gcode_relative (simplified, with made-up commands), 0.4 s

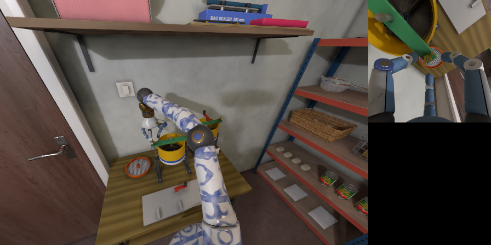R 602 118 1168, 0 0 -100, -32 95 0, 50, tips 0 -33 147, 29 16 147, -29 16 147. Base. Camera 25 123 1622, 80 -27 -53, -32 -95 0

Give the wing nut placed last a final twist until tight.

G91 G1 X3.8 Y-0.6 Z-23.0 A0.0 B0.0 C0.0 S48.4
M100 (thumb) 0.0 1.5 0.0
M100 (index) -1.4 -0.5 0.0
M100 (middle) 1.5 -0.4 0.0
